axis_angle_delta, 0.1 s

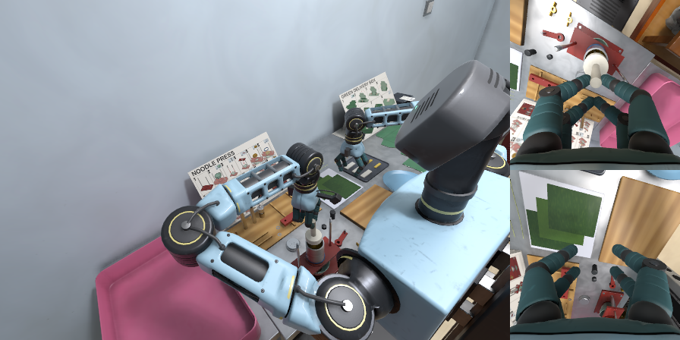R 442 -299 176, 0 0 -100, -98 -22 0, 46, tips 18 -31 131, 19 31 131, -19 31 131, -19 -31 131. L 319 61 264, 1 0 -100, -45 89 -1, 10, tips 19 14 130, 19 -12 131, -19 -7 130, -19 4 130. Base. Camera -33 374 832, 71 -36 -61, -56 -81 -17

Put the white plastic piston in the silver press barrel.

right position: 0.0 0.0 0.0; rotation: -1.00 -0.03 0.01 0.1; gripper: 4.7; thumb: 0.0 0.0 -0.1; index: 0.0 0.0 0.0; middle: 0.0 0.0 0.0; ring: 0.0 0.0 0.0
left position: -0.2 -0.1 -1.1; rotation: -0.33 0.37 -0.87 0.6; gripper: 0.0; thumb: 0.0 -1.2 -0.5; index: 0.0 1.8 -0.8; middle: 0.0 1.7 -0.9; ring: 0.0 -1.7 -0.9
base: 0.0 0.0 0.0
